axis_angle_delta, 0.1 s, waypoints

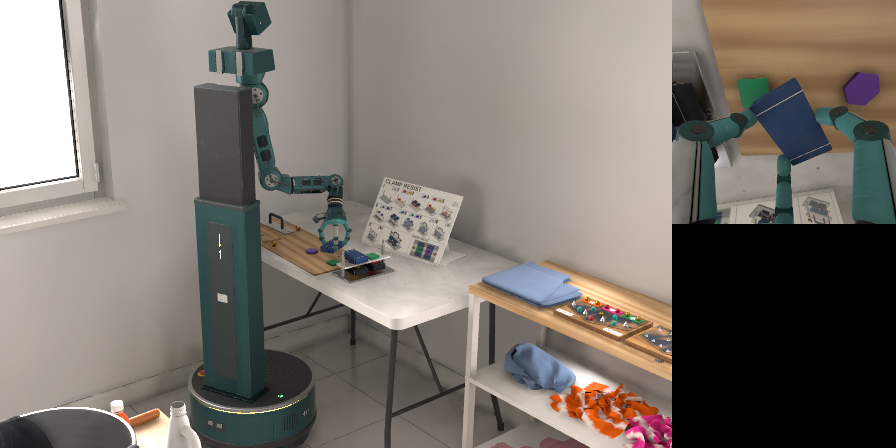R 229 -272 74, 0 0 -100, 85 53 0, 74, tips 0 -44 152, 42 24 152, -37 21 152. Base. Camera -2678 -1930 1288, 82 47 -32, 49 -87 0

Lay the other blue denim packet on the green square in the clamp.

position: -0.3 -2.5 4.1; rotation: 0.01 0.00 1.00 13.3; gripper: 5.8; thumb: 0.0 0.3 0.0; index: -1.0 -0.6 -0.1; middle: 0.5 -0.3 -0.1
base: 0.0 0.0 0.0
